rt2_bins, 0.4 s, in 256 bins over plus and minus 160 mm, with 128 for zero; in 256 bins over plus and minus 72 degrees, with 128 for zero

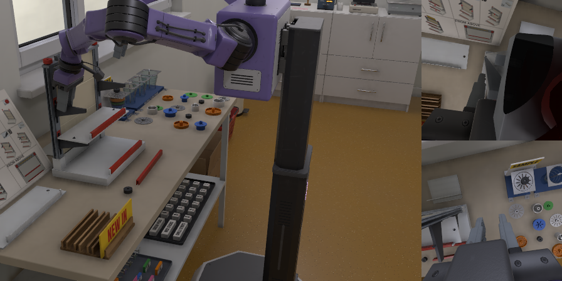R 595 -182 1073, 29 -1 -96, -1 -100 1, 27. L 575 246 1015, 27 -5 -96, -1 -100 5, 24. Base. Camera -200 1437 1521, 23 -88 -41, -96 -27 3

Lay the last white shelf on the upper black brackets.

0 128 128 128 128 128 128 181 102 155 157 135 133 99 189 128 128 128
